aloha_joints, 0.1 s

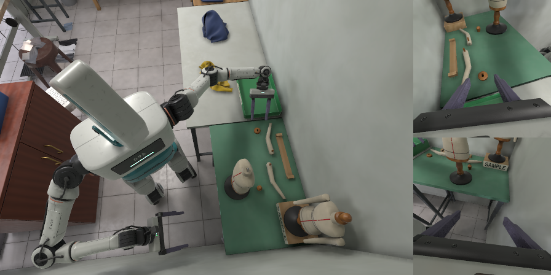R joints 50 51 -67 124 -117 50 2, 428 -37 910, 30 64 -71, 91 -42 0, 128. L joints 128 130 -113 63 -70 93 -99, 184 649 873, 56 -43 -70, -61 -79 -1, 70. Torso joints 380. Base. Camera 498 75 1950, -33 21 -92, 58 81 -2
[2.242, 2.269, -1.976, 1.102, -1.218, 1.631, -1.733, 0.55, 0.871, 0.887, -1.175, 2.161, -2.050, 0.875, 0.039, 1.00, 0.380, 0.000, 0.000, 0.000]

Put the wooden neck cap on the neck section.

[2.246, 2.278, -1.991, 1.127, -1.225, 1.609, -1.715, 0.55, 0.871, 0.887, -1.175, 2.161, -2.049, 0.875, 0.038, 1.00, 0.380, 0.000, 0.000, 0.000]
